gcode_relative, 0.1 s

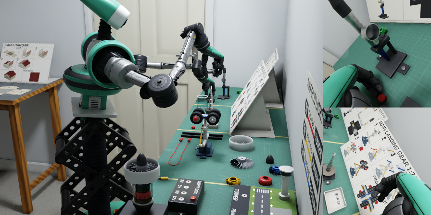R 476 -226 263, -1 0 -100, 97 26 -1, 33, tips 15 23 125, 24 71 125, 6 71 125, -10 40 66, -22 40 59. L 669 286 15, 1 -1 -100, -79 -61 0, 24, tips 15 -28 125, 23 -68 125, 6 -67 125, -10 -40 66, -21 -39 60. Base. Camera -139 -1761 617, 24 93 -29, 97 -25 -2

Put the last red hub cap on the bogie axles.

T1 G91 G1 X0.0 Y0.0 Z0.0 A0.0 B0.0 C0.0 S33.5
T2 G91 G1 X0.0 Y0.0 Z0.0 A0.0 B0.0 C0.0 S16.1
T2 M100 (thumb) 0.0 -2.0 0.0
T2 M100 (index) 0.0 1.4 0.0
T2 M100 (middle) 0.0 1.7 0.0
